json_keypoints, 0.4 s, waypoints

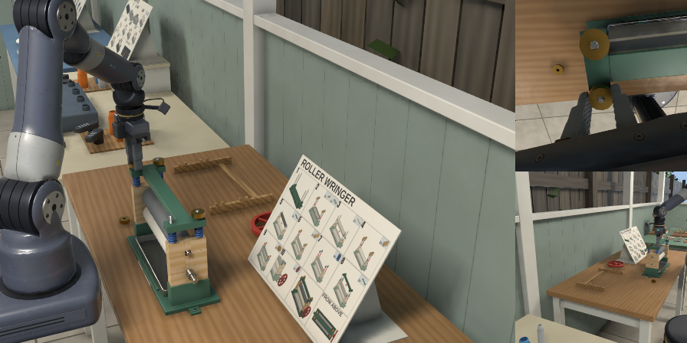R 337 295 230, 0 0 -100, 19 -98 0, 27. Base. Camera 14 -1270 898, 35 84 -41, 92 -39 -1
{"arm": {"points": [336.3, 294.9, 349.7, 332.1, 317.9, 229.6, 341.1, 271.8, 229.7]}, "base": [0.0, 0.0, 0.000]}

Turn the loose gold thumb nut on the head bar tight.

{"arm": {"points": [336.6, 295.3, 350.0, 342.5, 303.1, 230.0, 330.9, 286.8, 230.1]}, "base": [0.0, -0.1, 0.000]}
